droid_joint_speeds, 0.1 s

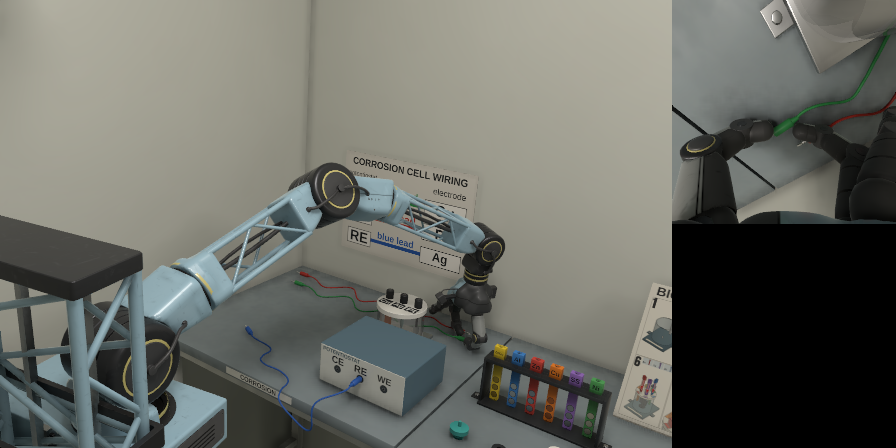R joints 11 67 -32 55 40 65 -86, 897 -345 808, 9 8 -99, 72 69 12, 23, tips 0 -25 159, 30 125 157, 0 21 160, -30 125 157. Torso joints 434. Base. Camera -601 -666 1597, 86 40 -31, 44 -90 5

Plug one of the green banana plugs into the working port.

[0.00, -0.01, 0.00, 0.01, 0.00, -0.01, 0.00, 0.93, 0.000, 0.046, -0.009, 0.000, -0.030, 0.040, 0.000, -0.065, -0.030, 0.000, -0.030, 0.040, 0.000, 0.000, 0.000, 0.00]
